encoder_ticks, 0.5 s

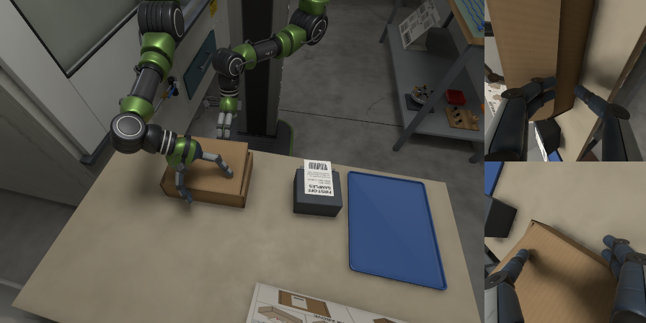R joints -4 39 44 61 -95 50, 686 -24 897, 20 47 -86, 56 -78 -29, 113, tips 0 -65 145, 12 64 147, -12 64 147. L joints -40 -1 99 -9 -88 41, 508 -19 867, 81 2 -59, -59 -2 -81, 26, tips 0 22 145, 12 -21 146, -12 -21 147. Torso joints 678. Base. Camera 993 153 1472, -56 -14 -82, -18 98 -4
2008,2490,2546,2739,967,2621,113,0,-65,145,12,64,147,-12,64,147,1590,2037,3177,1944,1050,2517,26,0,22,145,12,-21,146,-12,-21,147,678,0,0,2048

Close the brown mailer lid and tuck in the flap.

2000,2464,2585,2755,993,2653,115,0,-66,145,12,65,146,-12,65,147,1591,2038,3176,1944,1050,2516,26,0,23,145,12,-22,147,-12,-21,147,678,0,0,2048
